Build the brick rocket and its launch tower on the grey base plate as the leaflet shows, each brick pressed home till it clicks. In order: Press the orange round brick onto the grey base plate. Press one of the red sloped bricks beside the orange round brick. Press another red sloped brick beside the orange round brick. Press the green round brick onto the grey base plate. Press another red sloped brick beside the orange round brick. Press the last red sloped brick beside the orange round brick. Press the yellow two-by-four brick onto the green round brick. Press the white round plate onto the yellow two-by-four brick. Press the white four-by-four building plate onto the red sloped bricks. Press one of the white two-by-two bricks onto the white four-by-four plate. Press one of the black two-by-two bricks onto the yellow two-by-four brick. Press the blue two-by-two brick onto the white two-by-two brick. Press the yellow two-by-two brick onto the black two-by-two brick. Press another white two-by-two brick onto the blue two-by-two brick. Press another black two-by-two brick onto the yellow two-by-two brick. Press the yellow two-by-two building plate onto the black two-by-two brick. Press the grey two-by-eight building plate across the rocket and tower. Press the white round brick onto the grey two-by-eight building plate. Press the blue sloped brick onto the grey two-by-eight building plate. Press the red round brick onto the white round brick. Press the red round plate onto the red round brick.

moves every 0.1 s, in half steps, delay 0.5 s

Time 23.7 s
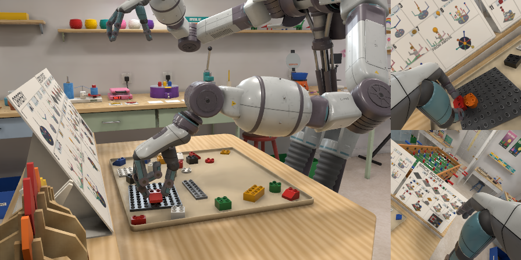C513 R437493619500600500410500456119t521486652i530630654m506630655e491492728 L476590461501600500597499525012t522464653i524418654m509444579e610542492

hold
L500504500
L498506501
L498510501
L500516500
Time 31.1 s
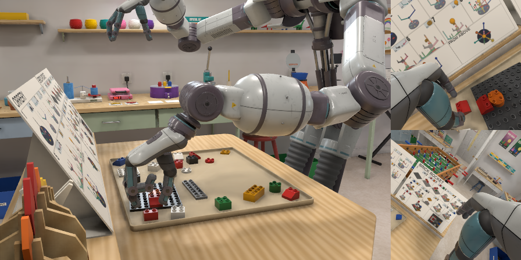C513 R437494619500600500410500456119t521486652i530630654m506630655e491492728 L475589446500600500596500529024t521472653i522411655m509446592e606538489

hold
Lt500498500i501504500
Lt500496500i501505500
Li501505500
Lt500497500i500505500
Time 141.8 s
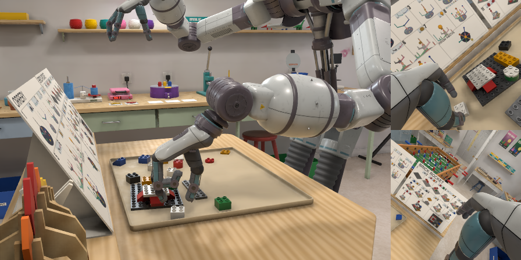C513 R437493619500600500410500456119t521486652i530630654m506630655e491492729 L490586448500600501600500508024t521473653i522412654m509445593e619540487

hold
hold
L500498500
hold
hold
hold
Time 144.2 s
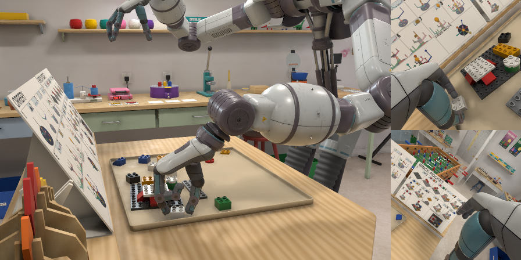C513 R437493619500600500410500456119t521486652i530630654m506630655e491492729 L490593447500600500600500507016t522467653i523416655m509445593e619541488

Lt502478493i504522493m500500496
Lt502477493i504523493m500500496
Lm500500496
Lm500500496
Lm500500496
hold
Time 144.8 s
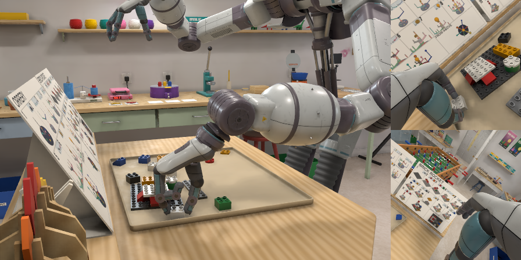C513 R437493619500600500410500456119t521486652i530630654m506630655e491492729 L490593447500600500600500507012t522464653i523418654m509446589e619541488

Lt503477493m500500496
L500494500
L500484500
L497470505500498500500m500499498
L491462515500496500500
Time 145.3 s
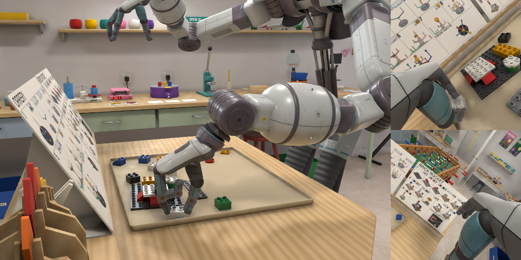C513 R437493619500600500410500456119t521486652i530630654m506630655e491492729 L490593447500600500600500507012t521464653i524419655m509445583e619541488

L483460530500492500500
L472460544502490499500
L463464556502486499500
L460468561500486500500
L460480561500486500500
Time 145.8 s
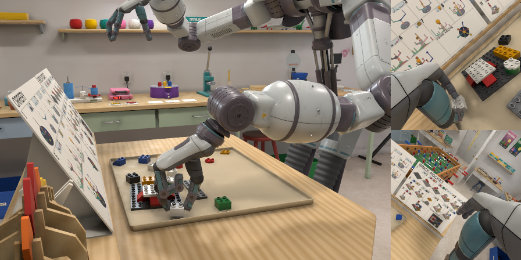C513 R437493619500600500410500456119t521486652i530630654m506630655e491492729 L490589448500600500600500507012t521464653i524419655m509445579e619540487

L463486556500486500500
L470496548500488500500
L476508537500492500500t504477493i502523493
L485518525500494500500
L490520513
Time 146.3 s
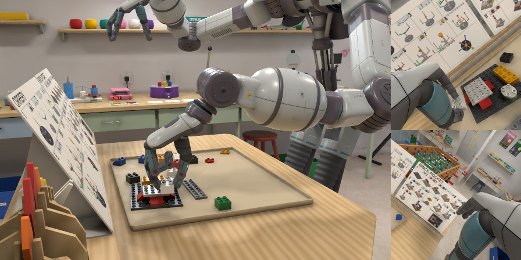C513 R437494619500600500410500456119t521486652i530630654m506630655e491492729 L482580460500600501598499517012t521464653i524419655m509444578e614543491

L497516505
hold
L502502499
hold
hold
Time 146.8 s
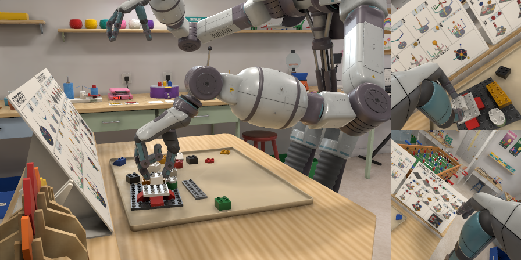C513 R437493619500600500410500456119t521486652i530630654m506630655e491492729 L476581470501600501597499526012t522464653i523419655m509444578e609546496

L499502498498504501500
L499504498498508501500
L500506500
L500506500500504500500
L500506500
L500504500
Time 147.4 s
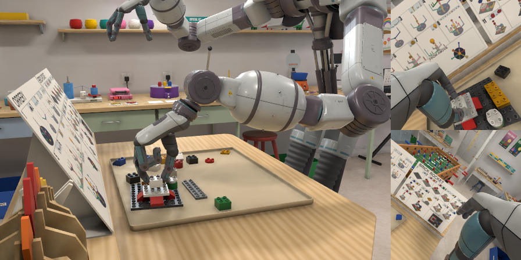C513 R437493619500600500410500456119t521486652i530630654m506630655e491492729 L475583470500600501597499526012t522464653i523419655m509444578e609546496

hold
L500504500
L500504500
L500506500
L500510500
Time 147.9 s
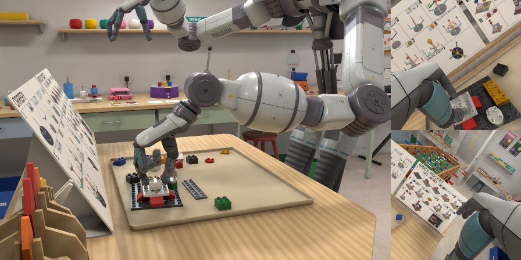C513 R437493619500600500410500456119t521486652i530630654m506630655e491492729 L475584470500600500598500522012t522464653i523419655m509444578e609546496

L500516500
L500524500
L501528502
L500524500
Lt502477493
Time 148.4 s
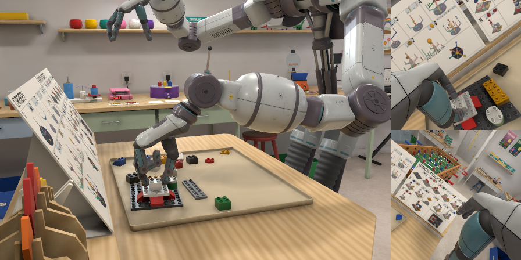C513 R437493619500600500410500456119t521486652i530630654m506630655e491491729 L475585470500600500598500522012t522464653i523419655m509444578e609546496

hold
hold
hold
L502510499
L503500500500500500500t502482495i503517495
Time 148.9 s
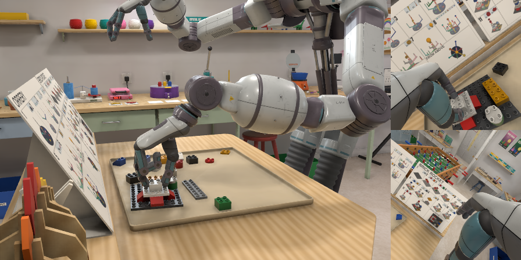C513 R438493620500600500410500456119t521486652i530630654m506630655e491492729 L475586470499600500598501522012t522464653i523419654m509444578e610546497

L502500499t500494499i501506499
Lt500501500i500501500
Li499500500
Lt500501500i500500499
Li500499500
Lt500502500i500499500
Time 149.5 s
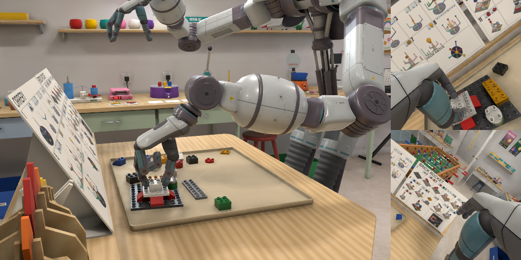C513 R437494619500600500410500456119t521486652i530630654m506630655e491492729 L475585470499600500598501522013t522465653i523418655m509444578e610547496

Li500499500
L501498502
L501488502t500504500i499496500m500501504
L498476501m500501507
L494464508500496500500t500503500m500500507
L488462523500492500500i500499500m500500508
L473480548500486500500t500501500m500500503
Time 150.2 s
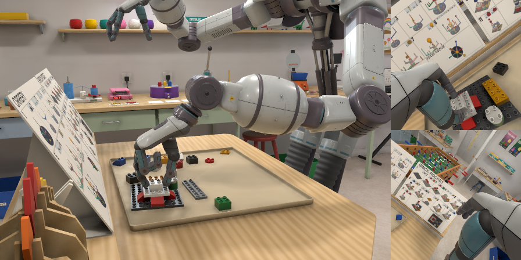C513 R437493619500600500410500456119t521486652i530630654m506630655e491491729 L476585470499600500598501522018t522468653i523416655m509444578e610546496

L459504567500480497500m500500503
L451522582500474497500m500500503
L449526586499472498500m500500504
L452526583499474498500
L457524577500476500500
